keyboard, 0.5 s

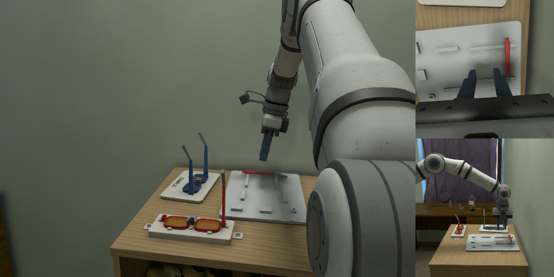R 157 311 925, -18 98 3, 17 0 99, 30. Base. Camera 1310, 0 27 96, 100 0 0

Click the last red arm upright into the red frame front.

> d31 f24 w43 i3 j13
